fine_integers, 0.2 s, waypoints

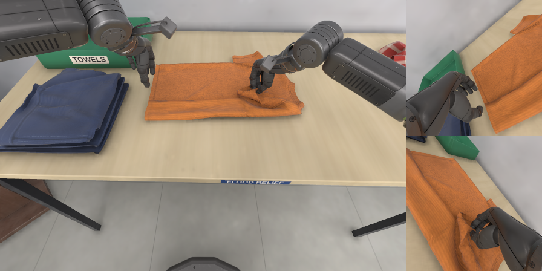R 642 -171 34, 0 0 -100, 90 44 0, 0, tips 15 47 121, 22 59 125, 4 58 124, -12 54 122, -28 56 109. L 622 151 101, 0 0 -100, -100 -2 0, 39, tips 15 -20 124, 21 -74 125, 4 -74 125, -13 -74 122, -28 -76 109. Base. Head 0 43. Camera 164 0 445, 60 0 -80, 0 -100 0
64188,-17137,3368,-16635,-26617,-35,0,1526,4708,12075,2212,5911,12534,406,5803,12413,-1241,5420,12169,-2792,5603,10917,62196,15124,10093,22377,-22025,-78,3886,1459,-2010,12406,2118,-7409,12530,386,-7384,12523,-1272,-7423,12164,-2770,-7639,10948,0,0,0,10,7512

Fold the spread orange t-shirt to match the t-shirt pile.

65473,-17506,3726,-16653,-26613,-41,0,1851,6515,11129,2000,4290,11901,444,5187,12151,-1243,5492,12170,-2779,5678,10918,62205,15123,10086,22329,-21971,-176,3811,1471,-2002,12408,2112,-7327,12525,391,-7305,12516,-1266,-7346,12160,-2764,-7659,10947,3,24,-3,5,7512
